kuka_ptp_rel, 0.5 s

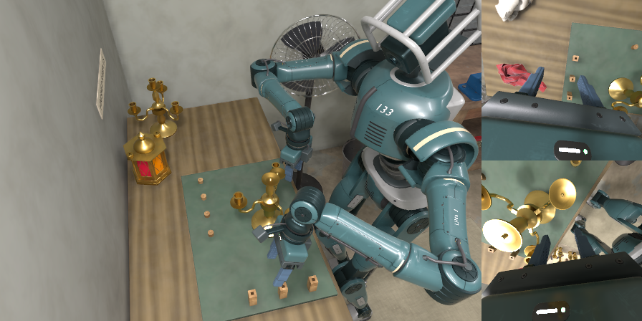R joints 86 15 -82 112 -92 98 146, 339 9 218, 2 0 -100, -75 -66 -1, 47. L joints 84 64 -71 106 -104 93 32, 498 335 274, 31 7 -95, -11 -99 -11, 66. Torso joints 451. Base. Camera 652 745 1081, -14 -69 -72, -97 23 -3

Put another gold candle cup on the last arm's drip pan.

R: PTP_REL {A1 -1.79, A2 19.98, A3 1.95, A4 7.05, A5 0.41, A6 -0.03, A7 -10.83}
